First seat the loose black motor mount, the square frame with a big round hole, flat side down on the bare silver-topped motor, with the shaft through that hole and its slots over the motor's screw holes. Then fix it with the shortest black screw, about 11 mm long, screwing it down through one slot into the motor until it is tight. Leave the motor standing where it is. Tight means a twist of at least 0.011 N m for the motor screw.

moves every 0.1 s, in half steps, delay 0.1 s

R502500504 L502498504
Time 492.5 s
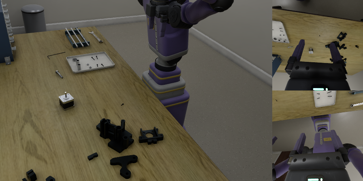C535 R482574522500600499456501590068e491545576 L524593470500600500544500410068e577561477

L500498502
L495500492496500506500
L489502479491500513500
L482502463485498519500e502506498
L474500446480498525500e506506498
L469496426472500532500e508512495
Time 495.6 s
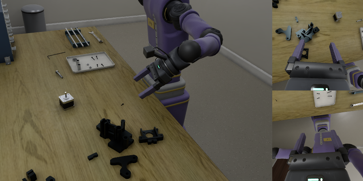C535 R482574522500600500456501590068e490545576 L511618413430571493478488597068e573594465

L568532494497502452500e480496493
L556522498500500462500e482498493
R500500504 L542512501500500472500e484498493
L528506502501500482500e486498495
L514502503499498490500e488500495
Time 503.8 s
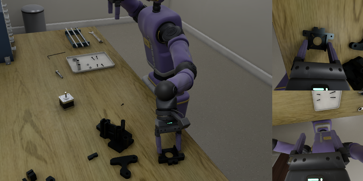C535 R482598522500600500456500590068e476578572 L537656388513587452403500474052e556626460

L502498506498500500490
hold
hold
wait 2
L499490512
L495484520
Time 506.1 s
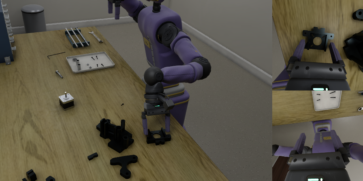C535 R482598522500600500456500590068e476578572 L529656407513587452403500475068e569622463

hold
hold
L502490504
L502480504
L504474504500508500500
L506470502500518500500
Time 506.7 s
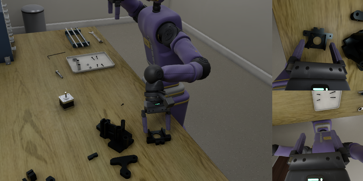C535 R482598522500600500456500590068e476578572 L529652407512587452403500477068e569621463

L506476502500532500500
L506488504502544502500
L508494503504550502500
L510496503502552500500
L510498503502554500500
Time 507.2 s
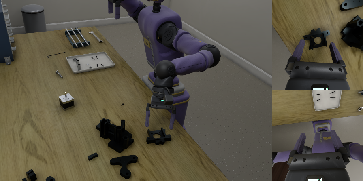C535 R482598522500600500456500590068e476578572 L530649407492588453402500518068e577607467

L508498505504554500500
L508496505502554500500
L510498505502556498500
L510498505502556498500
L508498505502554498500
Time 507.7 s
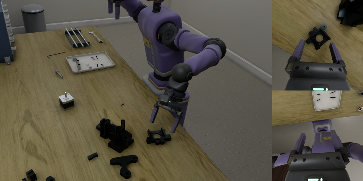C535 R482598522500600500456501590068e476578572 L532649407471589465424500565068e580605469

L508498505502554498500
L510498505502556498500
L511498507502554496500
L511500507500548496500
L509500507500536498500
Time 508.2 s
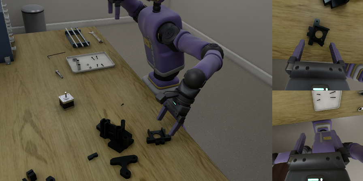C535 R482598522500600500456501590068e476578572 L534649408460590485464500593068e577610467

L506498506500522498500
L504500506500510500500
L502500506
hold
hold
L502510506
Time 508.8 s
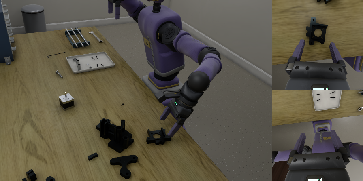C535 R482598522500600500456501590068e476578572 L535649408459590489474500597068e576612466

L502520506
L502526506
L502528506
L502524506
L502518504
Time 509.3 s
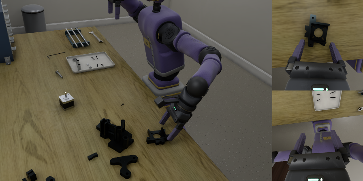C535 R482598522500600500456500590068e476578572 L535655408459590489474500597068e576612466

L502508504
hold
hold
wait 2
L500500506500500500460
L500500506500500500460
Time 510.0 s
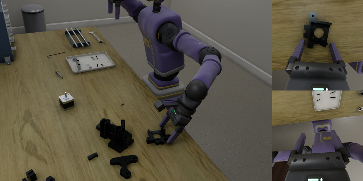C535 R482598522500600500456500590068e476578572 L535658408459590489474500597068e577612466

L502498504500500500460
L502496504500500500460
L500498504498500500490
L500498506498500500490
L502498506500500500490
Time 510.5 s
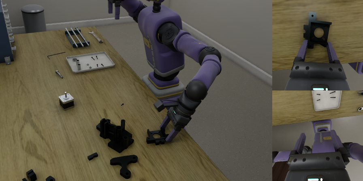C535 R482598522500600500456500590068e476578572 L535658408459590489474500597051e577612466

hold
hold
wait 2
L502484504
L502466506
L502436506
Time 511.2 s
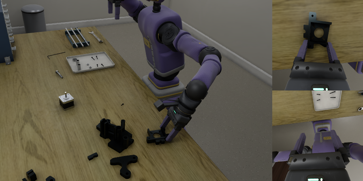C535 R482598522500600500456500590068e476578572 L535655408459591489474500597051e577611466

L500412506
L498414506
L498426506
L493436509500496500500
L463446518500492500500
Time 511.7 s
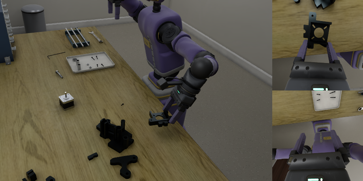C535 R482598522500600500456500590068e476578572 L535636408459590489474500597051e569617463

L433458524500490500500
L410478530500488500500e459502491
L394496535500484500500e464508494
L390506535500482500500e447512493
L388506535500482502500e432516496
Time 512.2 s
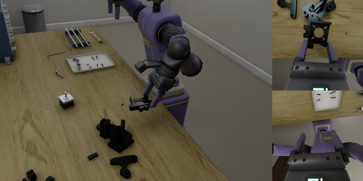C535 R482598522500600500456500590068e476578572 L516628414461591484463500593051e558618460

L386504536500482502500
L388506535500484502500
L392512535498484502500
L396520533498484502500
L404528530500484502500
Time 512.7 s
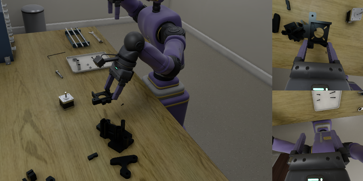C535 R482598522500600500456500590068e476578572 L485630423464591478448500586051e538620461

L414534528500486502500
L437530522500490502500
L461520517500492500500
L483510509
L496502504
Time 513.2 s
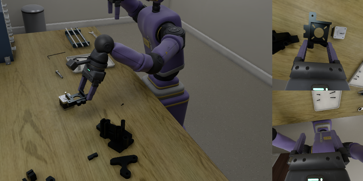C535 R482598522500600500456500590068e476578572 L464638429467591474438500579051e524621466

hold
hold
L493500516
L484502527
L475504540
